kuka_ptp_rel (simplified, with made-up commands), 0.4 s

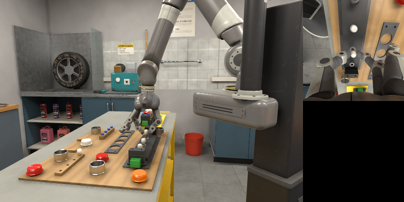R joints -17 28 14 132 -24 22 -7, 405 205 93, 4 4 -100, 67 74 5, 13, tips 0 -20 175, 30 106 172, 0 17 177, -30 94 176. Torso joints 859. Base. Camera -387 689 369, 83 -54 -15, -55 -84 -1

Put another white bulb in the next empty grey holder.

PTP_REL {A1 -0.96, A2 1.45, A3 -1.11, A4 -0.05, A5 -0.34, A6 -1.71, A7 1.15}
GRIP(0.4)
